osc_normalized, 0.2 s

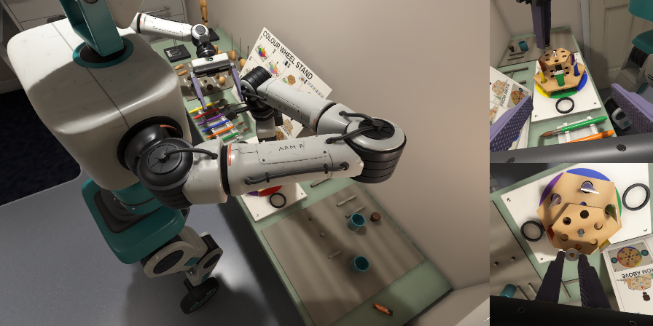R 380 -162 153, 20 -16 -97, 63 78 0, 23. L 384 97 165, -25 -85 -47, -96 29 0, 128. Base. Camera -13 -482 787, 38 44 -82, 77 -63 2

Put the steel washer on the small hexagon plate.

[-0.073, 0.114, 0.002, -0.001, 0.010, -0.041, 0.81, 0.000, 0.000, 0.000, 0.000, 0.000, 0.000, -1.00, 0.000, 0.000, 0.000]
